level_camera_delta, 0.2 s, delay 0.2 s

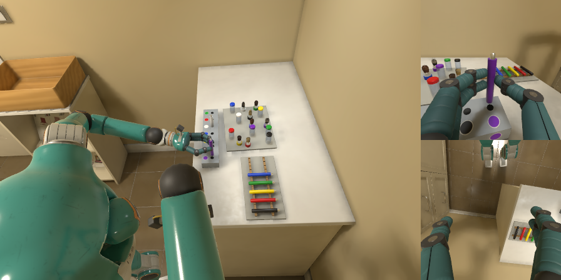R -76 591 219, 0 100 0, -20 0 98, 126, tips 0 -75 146, 12 74 147, -12 74 147. L -61 765 644, 97 6 -25, -25 -2 -97, 9, tips 0 13 145, 12 -13 146, -12 -13 146. Base. Camera 1670, -6 75 66, 100 7 0

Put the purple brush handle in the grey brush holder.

L499520498499500500491t500491496i500508497m500508497 B500500500
